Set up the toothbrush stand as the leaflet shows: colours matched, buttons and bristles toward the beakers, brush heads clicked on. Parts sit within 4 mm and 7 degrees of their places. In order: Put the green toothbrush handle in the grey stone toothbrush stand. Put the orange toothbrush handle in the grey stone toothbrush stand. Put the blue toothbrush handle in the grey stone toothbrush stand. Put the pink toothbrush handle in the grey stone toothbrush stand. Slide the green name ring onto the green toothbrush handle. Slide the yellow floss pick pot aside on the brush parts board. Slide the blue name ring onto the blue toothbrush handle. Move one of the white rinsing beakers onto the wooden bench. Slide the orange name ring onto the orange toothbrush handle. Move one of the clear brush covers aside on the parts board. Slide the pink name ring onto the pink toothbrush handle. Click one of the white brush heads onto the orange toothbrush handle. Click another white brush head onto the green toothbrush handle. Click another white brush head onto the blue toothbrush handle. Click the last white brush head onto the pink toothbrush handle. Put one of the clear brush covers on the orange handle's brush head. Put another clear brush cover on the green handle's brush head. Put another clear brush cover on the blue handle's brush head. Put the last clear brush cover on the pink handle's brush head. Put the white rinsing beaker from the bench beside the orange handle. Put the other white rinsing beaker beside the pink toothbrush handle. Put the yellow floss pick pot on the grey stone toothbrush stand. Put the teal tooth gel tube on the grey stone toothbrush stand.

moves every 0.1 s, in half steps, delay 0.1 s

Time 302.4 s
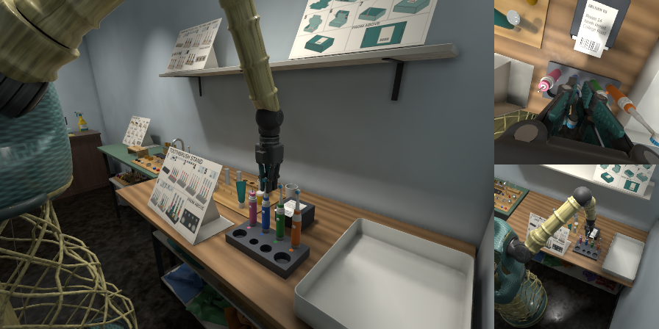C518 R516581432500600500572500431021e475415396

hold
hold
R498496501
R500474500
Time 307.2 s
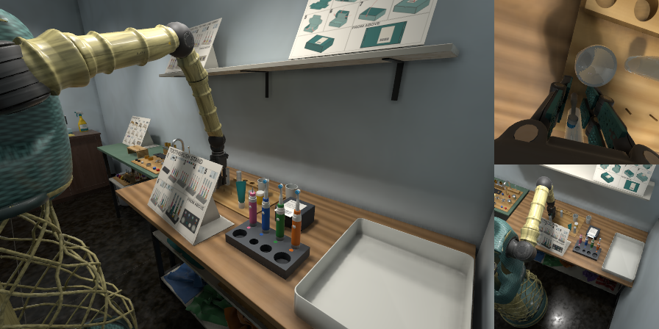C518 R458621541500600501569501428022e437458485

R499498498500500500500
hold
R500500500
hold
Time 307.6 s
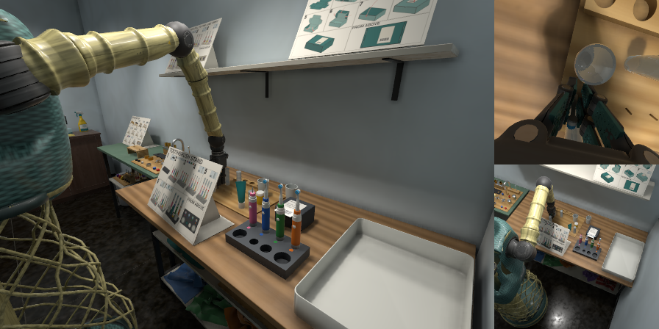C518 R458621541500600501569501428011e437458485

hold
hold
R500474500
R502450496
R513446484
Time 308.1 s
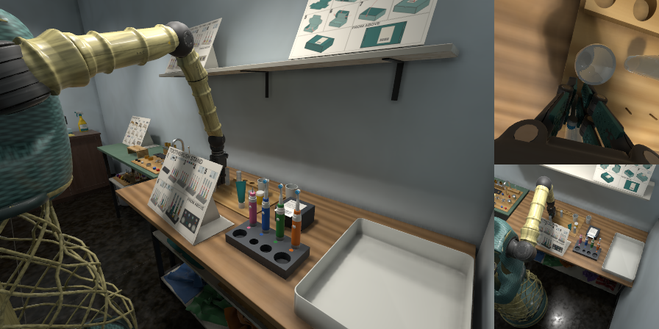C518 R458616541500600501569501428011e436453484

R527456465
R542460442
R551456423
R547450414
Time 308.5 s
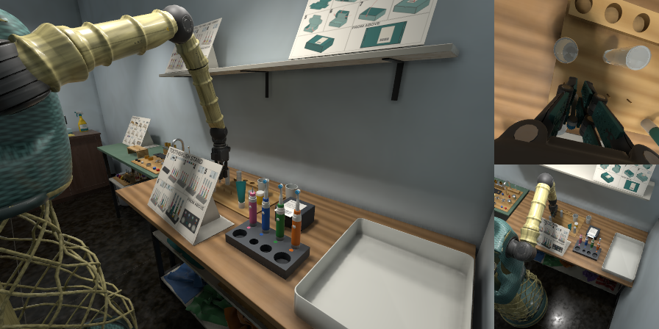C518 R467606529500600501569501428011e443442475

R539450409
R536450407498498501500
R535452410
R537452409
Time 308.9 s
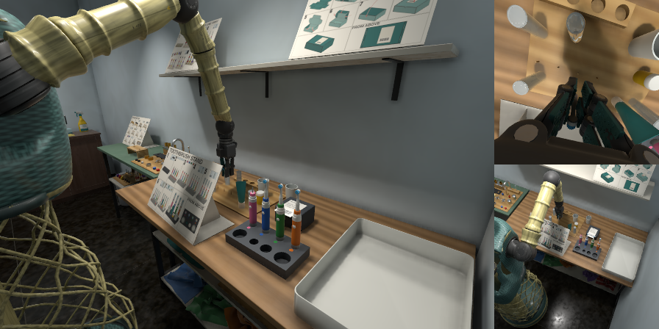C518 R474596511500600502570501429011e450429461

R537452406
R538454408
R540458407497498499500
R542464406e527462420
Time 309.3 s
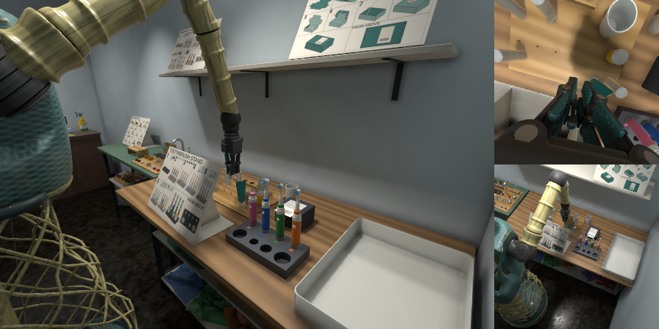C518 R484585488500600501571501429011e456418445

R543466404e531468415
R544468402500498500500e525470417
R542468403e521470418
R542470406e521474418
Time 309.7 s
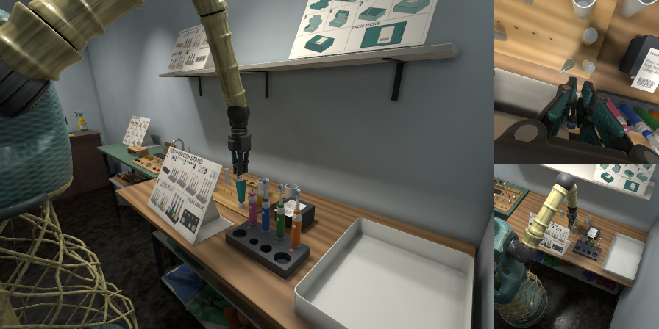C518 R494578467500600502571501430011e462411425

R543470407e516476418
R538476411e514482422
R534482418497498499500
R526492439
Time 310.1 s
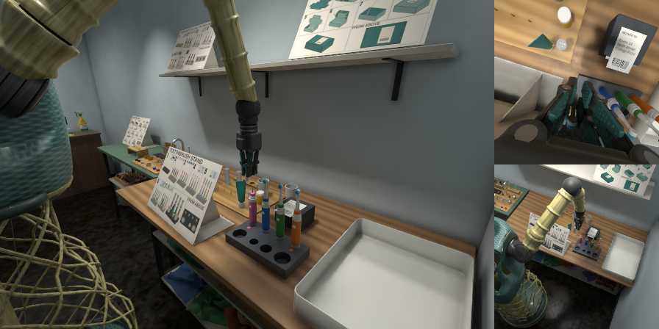C518 R503573447500600501572501431011e466407407

R515500463
R507502485
R501500497
hold
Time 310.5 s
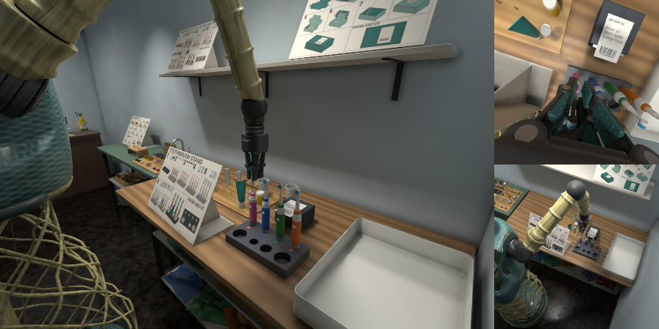C518 R505573442500600501572500431011e467407404

hold
R500508500
R501516502500502500500
R499516503
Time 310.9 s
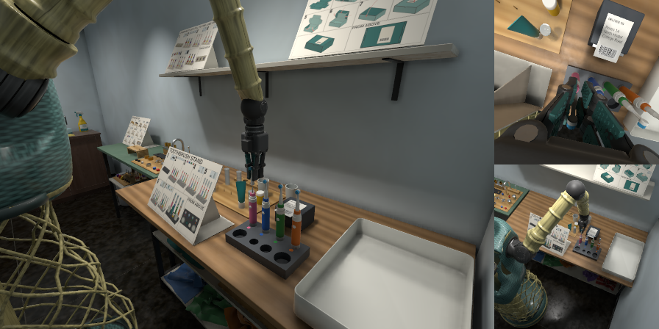C518 R505575442500600500572500430011e468408405

R499510503
R498504501
hold
hold
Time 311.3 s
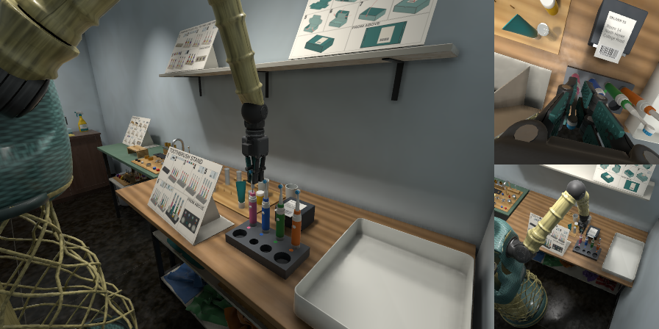C518 R505576443500600501571500430011e469409406

hold
R500508500
R500516500
R500520500
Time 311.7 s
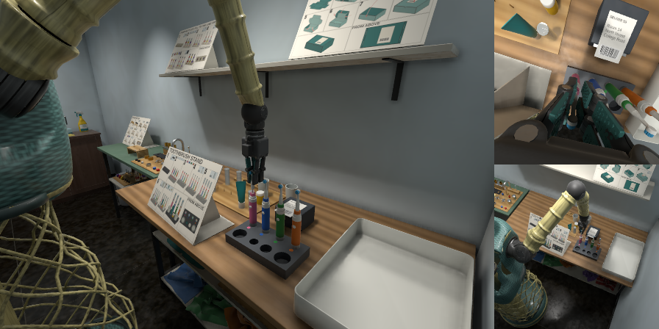C518 R505578443500600500571500430011e469410407

R500522500
R500522500
R500522500
hold
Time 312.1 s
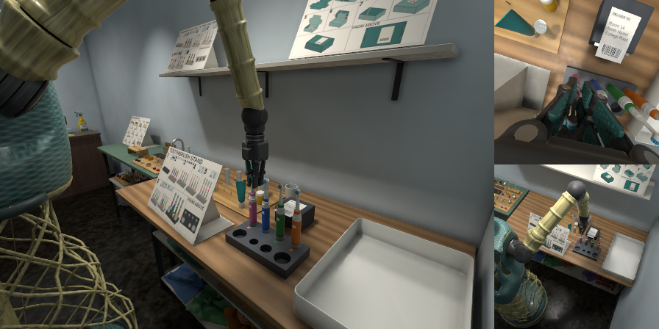C518 R505581442500600500571500430011e471413409

R501512502
hold
hold
R500504500
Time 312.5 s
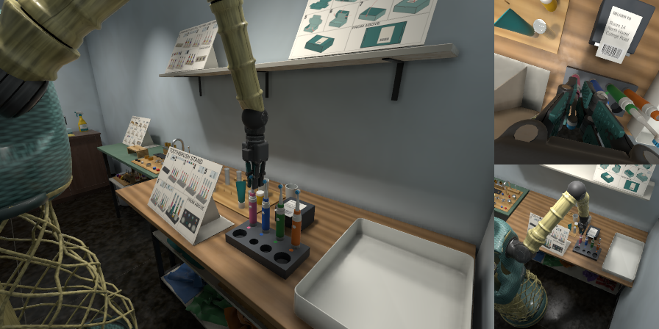C518 R505581443500600500571500430011e471413409

R500496500
R500490500
R498486501
hold
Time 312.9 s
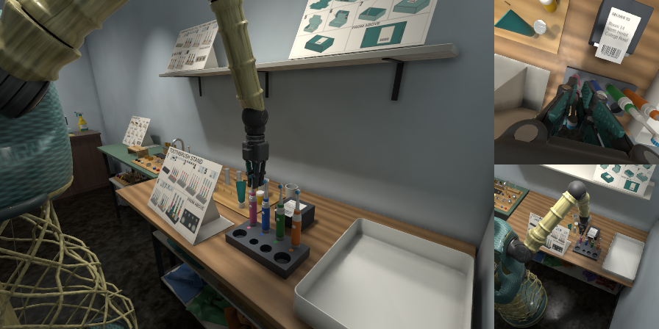C518 R505580442500600500571500430011e470412408

hold
hold
hold
R500504500
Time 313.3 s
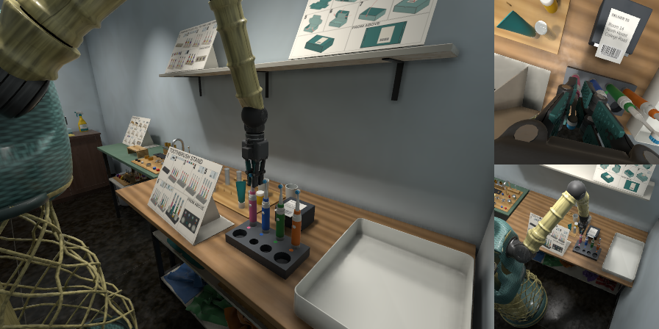C518 R505579443500600500571500430011e470411408

R498508501500500500515
R498506501
hold
hold
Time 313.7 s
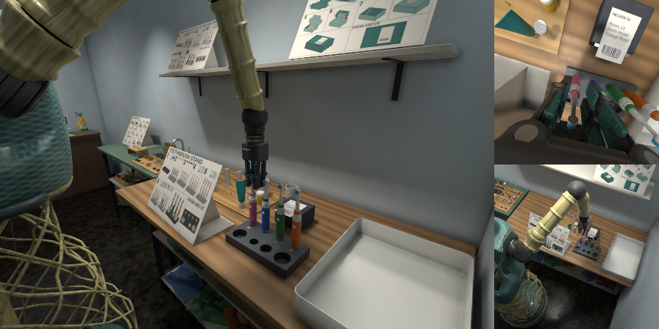C518 R505581443500600500571500430026e471412408

R500496500
R502482503
R510472510500500500515
R528482534
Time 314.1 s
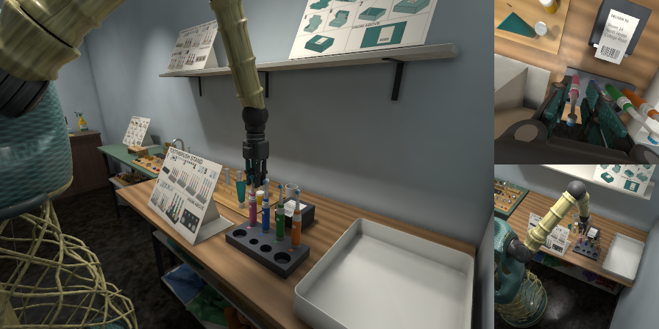C518 R506577444500600500572500430028e470411407

R543500558
R532514582
R510520595
R481518599502500499500
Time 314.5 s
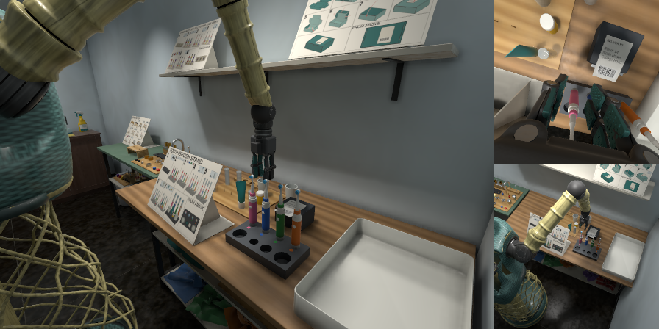C518 R512580463499600500571501430041e471417416

R461514598
R453512598e478516571
R455514600
R460514601
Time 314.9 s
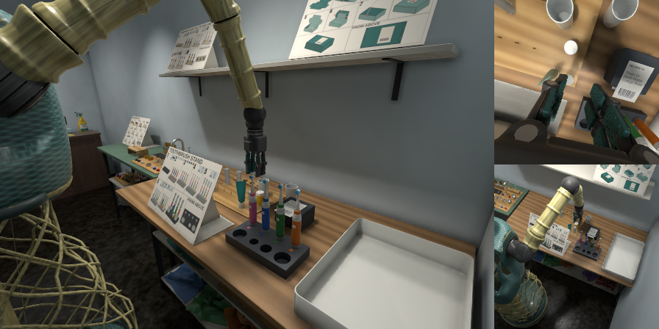C518 R503583482500600501571500430041e467421433

R463514601
R463516601500498500500
R463520601
R465524600
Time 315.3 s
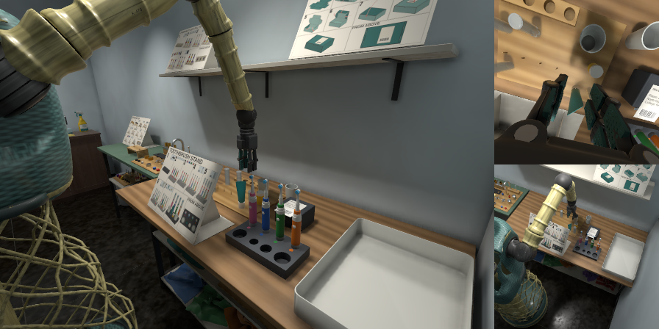C518 R495587504500600500572500431041e460428449

R469526599
R470522601
R470520601
R472524593502498499500
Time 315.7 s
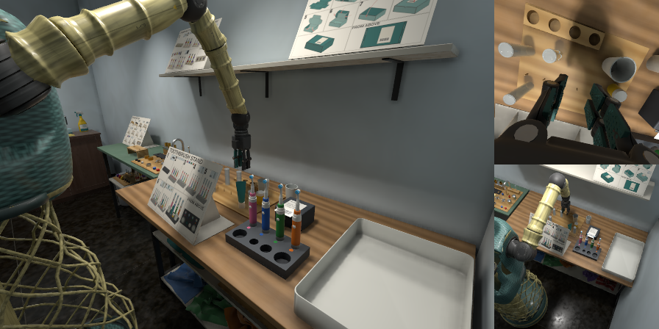C518 R488592526499600500572500431041e454437463

R479528578
R486528554
R493524529
R498512511
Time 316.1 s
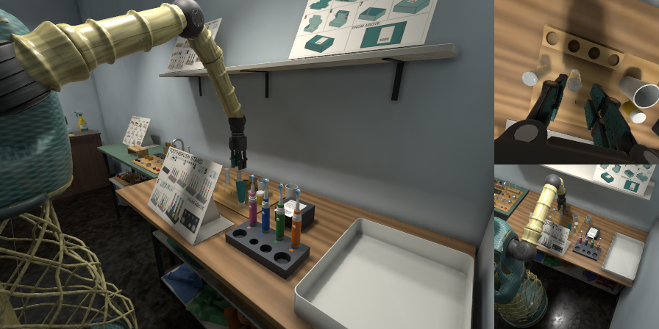C518 R485598539500600500573500431041e450446471

hold
hold
hold
R500520500
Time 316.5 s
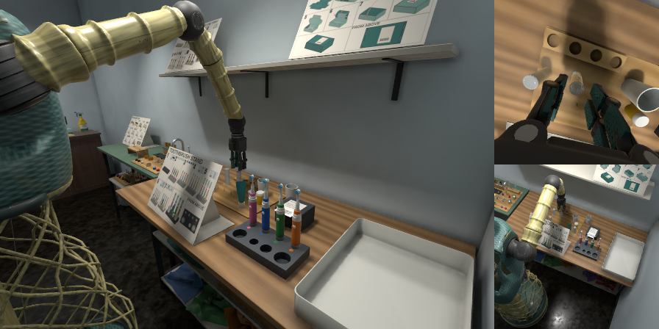C518 R485598539500600500573500431041e450447471

R501540502
R499548503e512538506
R498544501
R499534498
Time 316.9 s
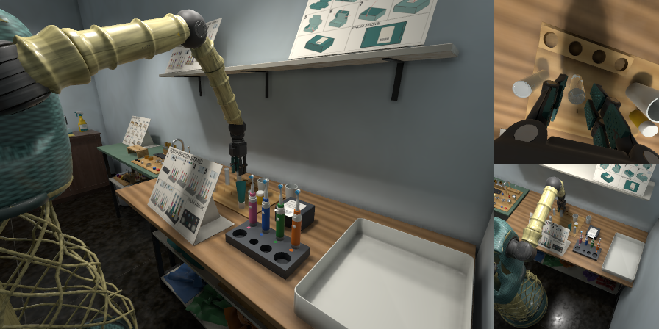C518 R485608539500600500573500431041e452454473

R499520498
R500508500
R500504500
hold
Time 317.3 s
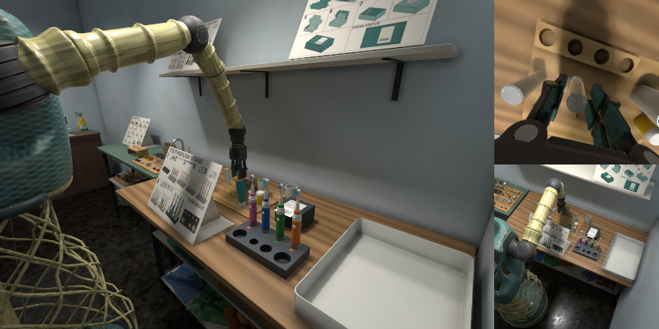C518 R485611539500600500573500431041e453457474

R499500498500500500460
hold
hold
hold
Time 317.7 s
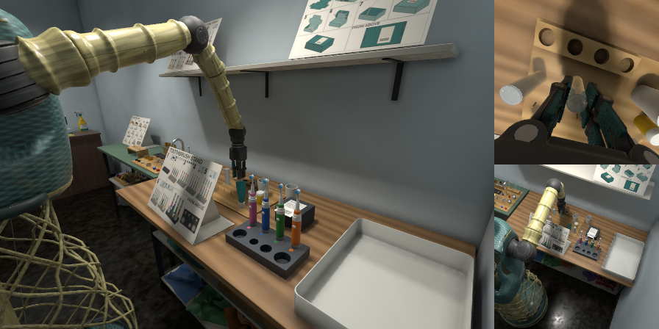C518 R485611539500600500573500431025e453457474

hold
hold
R503484491
R508468477
R519460453
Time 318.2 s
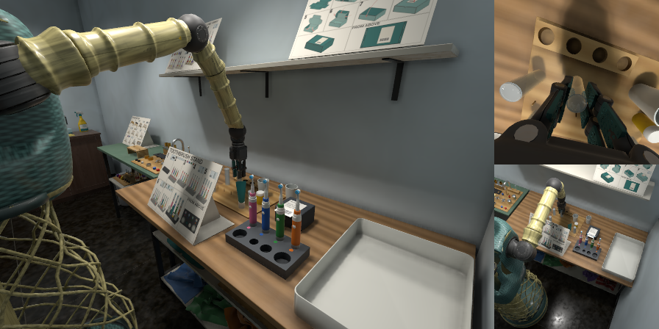C518 R486608537500600501573500431024e453453472

R528460427500502500500
R533460414
R536460412
R536458412
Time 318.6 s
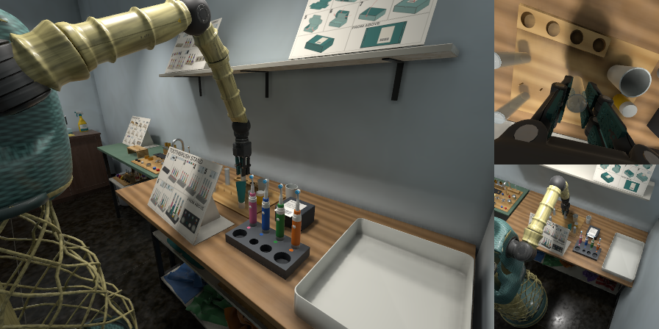C518 R493599519500600501572501431024e459441461

R535456413
R535456410
R535456410
R536456412
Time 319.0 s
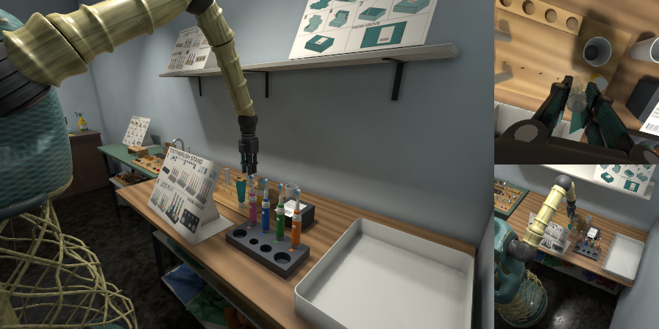C518 R502588497500600501572501431024e464430446

R535458413
R535458413
R535456413
R535456410e517464415
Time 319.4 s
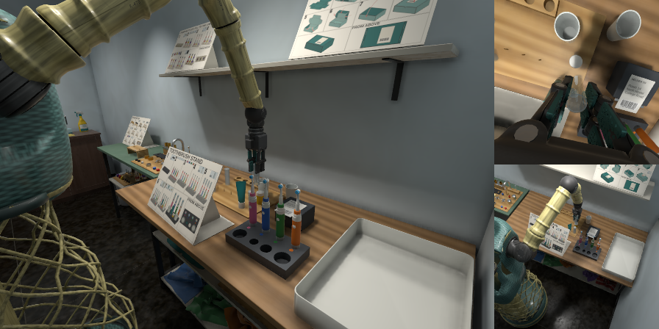C518 R509580481500600501572501431024e468420430

R535456410e514466415
R533458411
R533458411
R533458411
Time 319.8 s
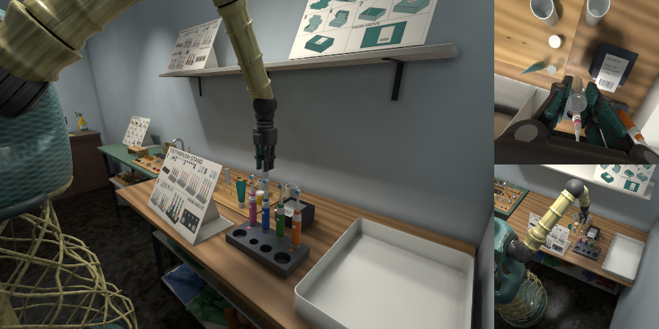C518 R517571461500600501572501431024e470413411

R533458411
R533458411498498501500
R535458413
R536458412
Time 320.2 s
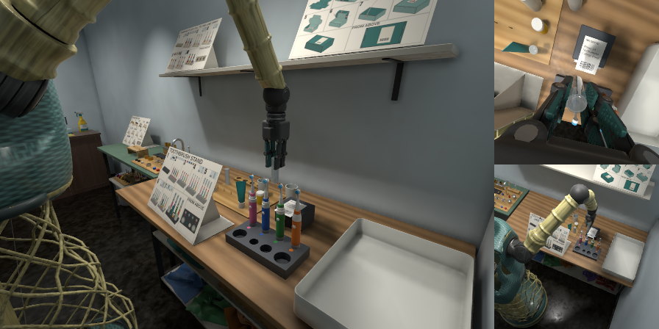C518 R526560439500600501573501431024e470408392

R535456413
R532458412
R531460411e489488420
R526470414
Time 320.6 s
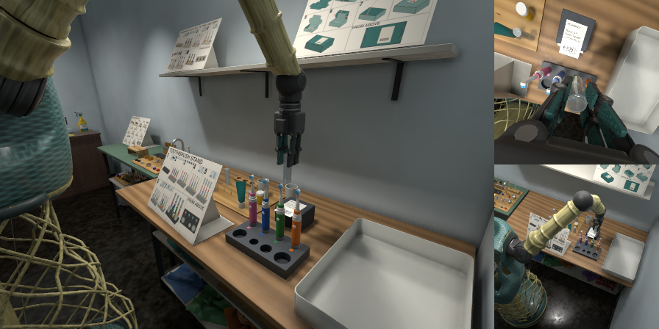C518 R532552421500600501573501431024e468404374

R521480422
R515490444
R509496467
R501500484
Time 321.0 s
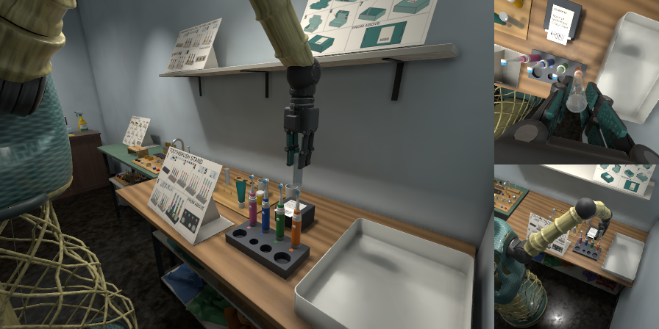C518 R536550408500600501573501431024e467404364

hold
R498498501
hold
R498500501
R498512501
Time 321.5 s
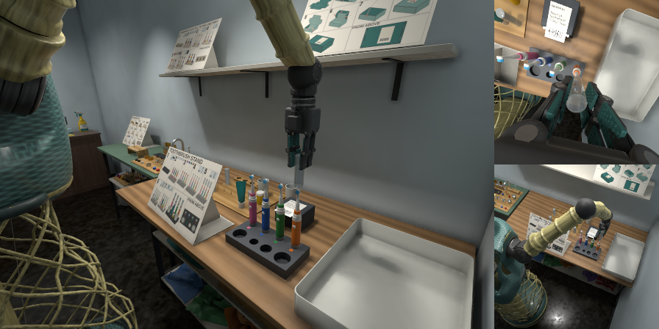C518 R536550407500600501573501431024e467404364

R498524501
R498536501
R500544500
R500556500
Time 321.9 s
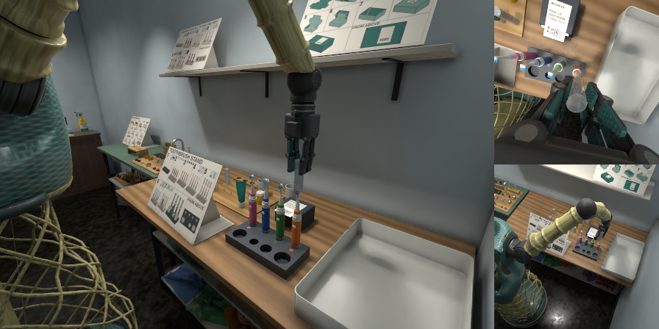C518 R536556407500600500573501431024e471408366

R499566503
R498558501
R498542501
R498528501
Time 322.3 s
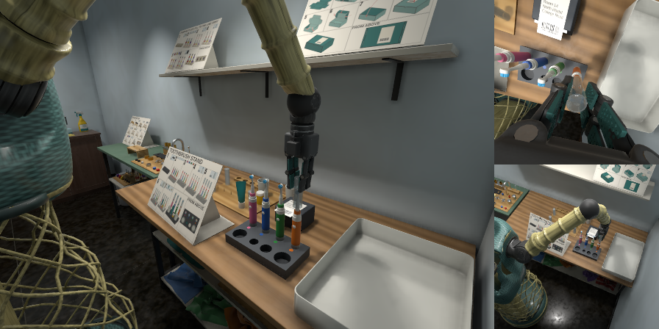C518 R536570408499600500573501431024e477415370

R498522501e512516499
R498518501
R498518501
R498510501
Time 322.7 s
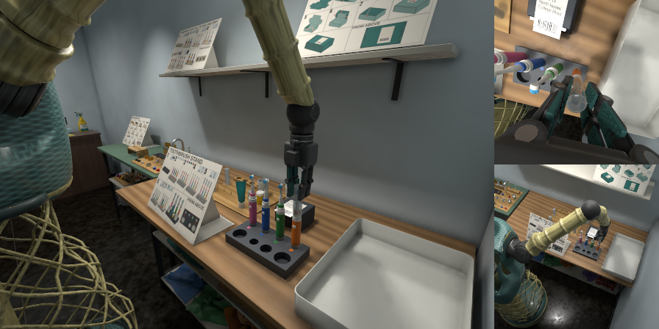C518 R536575408500600501573501431024e479418371

R498502501
hold
hold
hold
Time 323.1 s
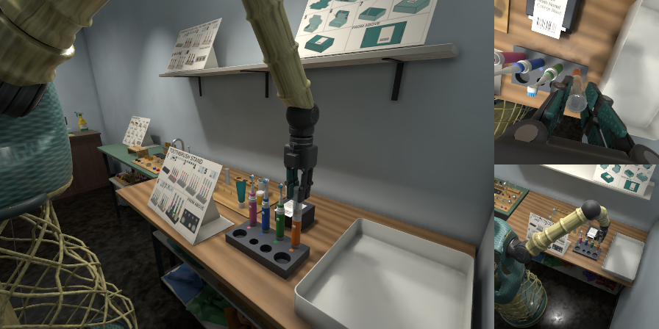C518 R536575408500600501573500431024e479418371

R500500500500500500517
hold
hold
hold
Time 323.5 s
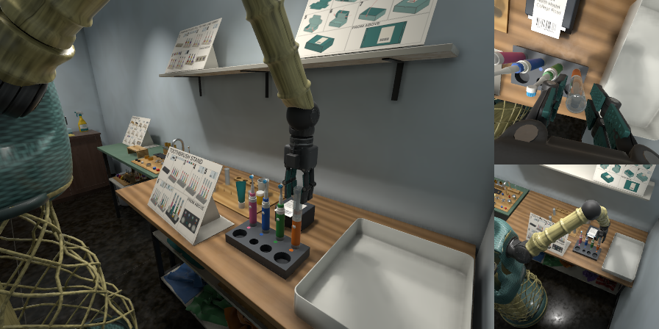C518 R536576408500600501573500431042e479418371

R498484501
R497460499
R497436499
R496424501
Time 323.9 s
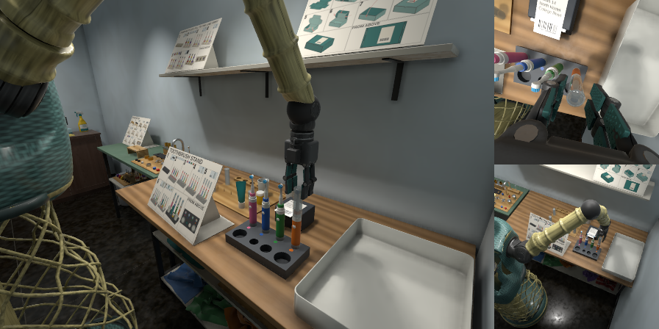C518 R536568408500600501572500431042e476413369

R489436512
R478468532
R465498556
R452514575e497492556
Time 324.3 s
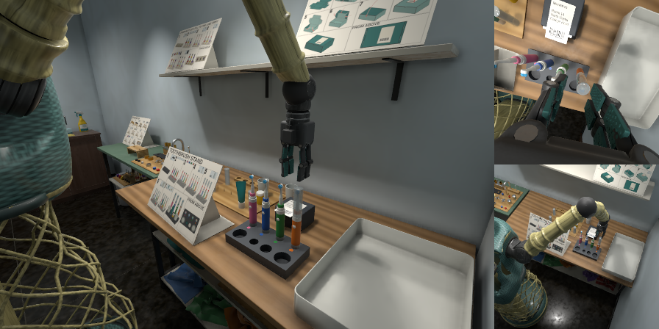C518 R532560414500600501573500431042e471407372

R443516586500502500500
R441514587
R439514588
R439514588
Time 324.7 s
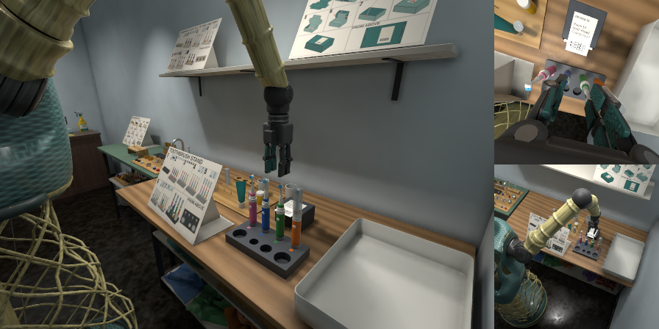C518 R519564433500600500572500431042e469405389

R441516587
R443516586
R440518585
R439520584
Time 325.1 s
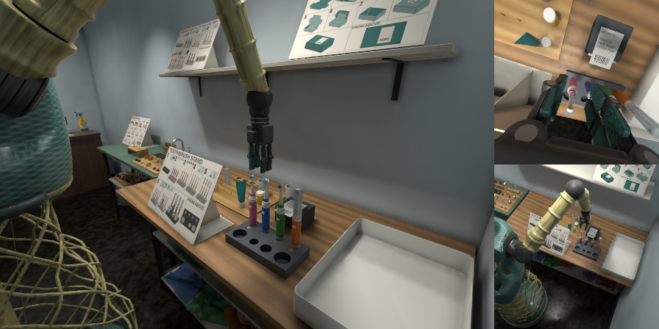C518 R506568452500600500572500431042e465405408

R439520584
R439520584
R439522584
R442520584e479516565
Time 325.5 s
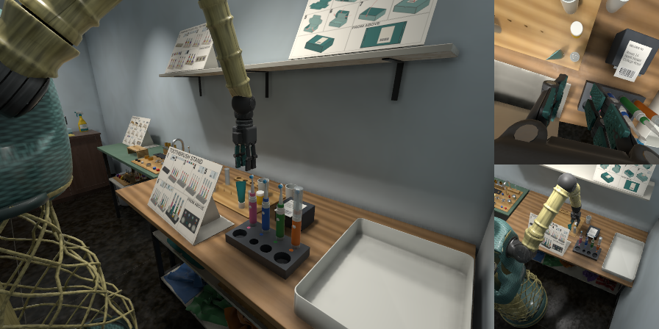C518 R491573473500600500572500431042e458408426

R442520584501498502500e478518564
R442518584e471516567
R439518584e467518569
R439518584e465518568
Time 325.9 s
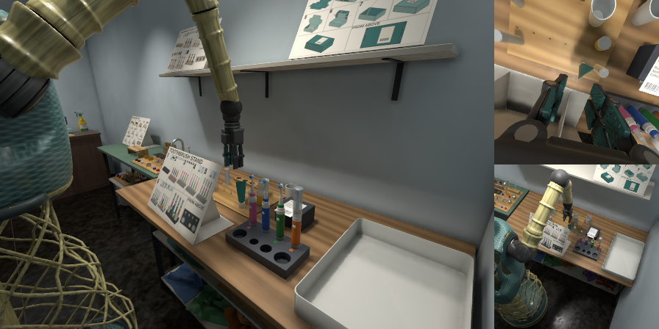C518 R479577489500600500572500431042e452411442

R440520585e463522567
R440520585e461522563
R442518584e460524562
R443514586e459522560
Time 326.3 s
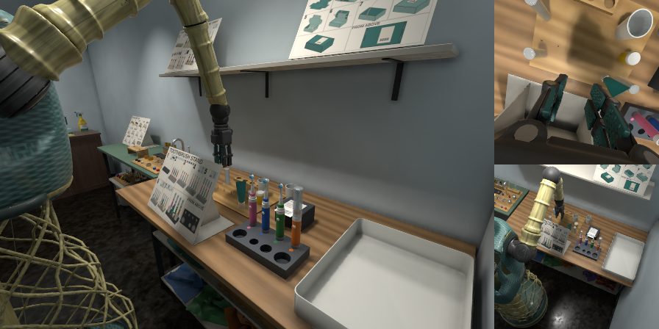C518 R464582510499600500572500431042e442417457

R440514585e458524556
R442514584e459524553
R450518571e464526547
R464520554e475526537
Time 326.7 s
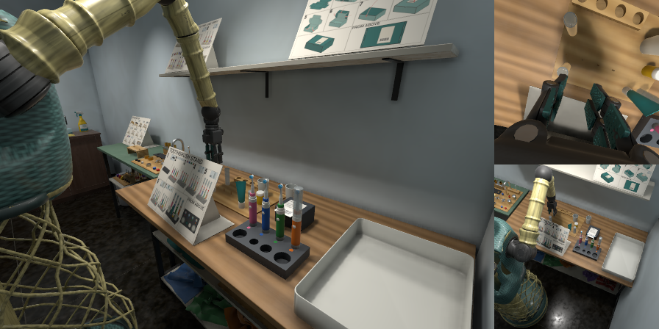C518 R452586527500600500572500431042e433422469

R478534532e489532530
R491554511e504542527
R499558503e510544522
R502546499e509534516
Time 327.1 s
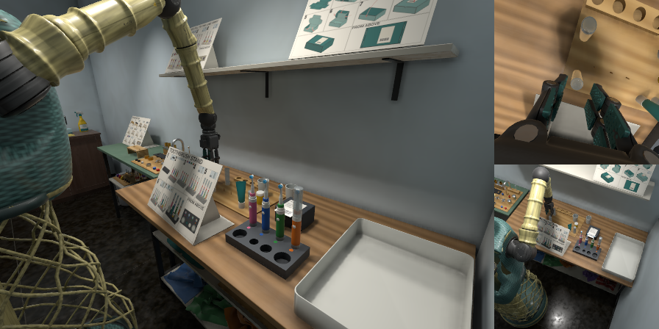C518 R451596529499600500572501431042e432431475

R500526500502500499500e504518509
hold
hold
hold
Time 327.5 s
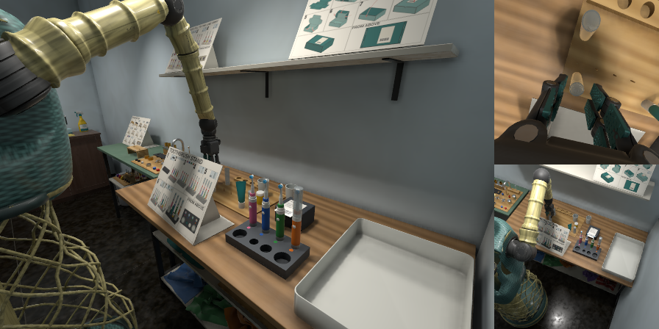C518 R450598529500600501572501431042e433433477

hold
hold
R499520498
R499540498
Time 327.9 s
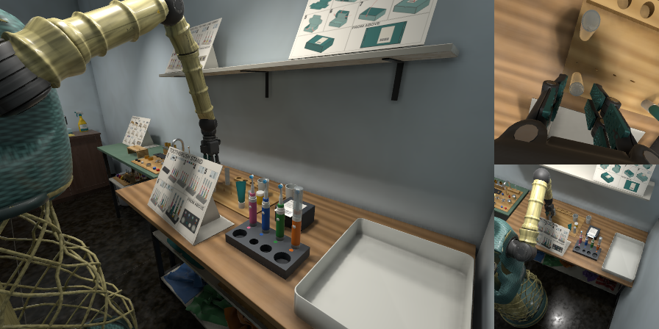C518 R451600529500600501572501431042e433435477

R500548500
R501544502
R499534498
R500520500
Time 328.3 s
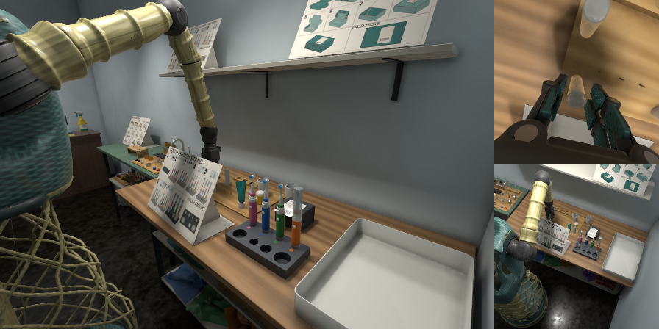C518 R451610529499600501572501431042e434442481

R500508500
R500502500
R500500500500500500460
hold
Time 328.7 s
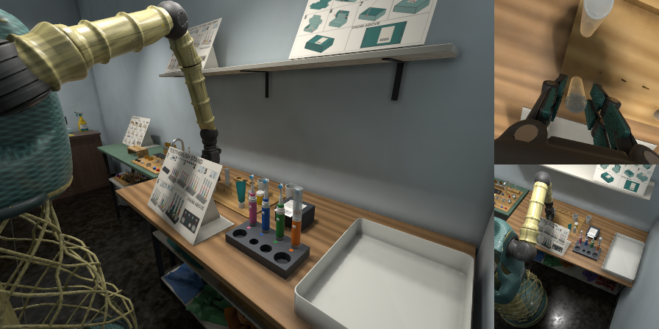C518 R451611529500600501572501431042e435444481

hold
hold
hold
hold
R506482491
